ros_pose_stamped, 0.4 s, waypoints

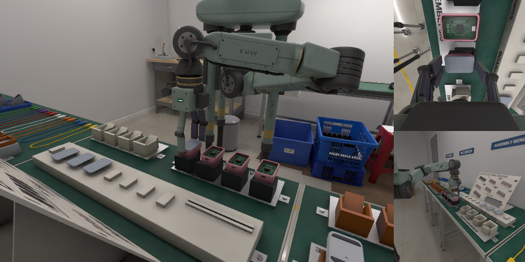R 574 -68 56, 0 0 -100, 98 -22 0, 72. Base. Camera 1068 118 309, -87 -29 -39, -32 95 1
pose: {position: {x: 0.5739, y: -0.0675, z: 0.0564}, orientation: {x: 0.781, y: 0.624, z: 0.001, w: 0.000}}
gripper: {position: 0.0723}
base: {forward: 0.0000, left: 0.0000, turn_left: 0.000}

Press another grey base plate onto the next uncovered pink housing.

pose: {position: {x: 0.6190, y: -0.2011, z: 0.0749}, orientation: {x: 0.785, y: 0.619, z: 0.001, w: -0.001}}
base: {forward: 0.0001, left: 0.0000, turn_left: 0.000}
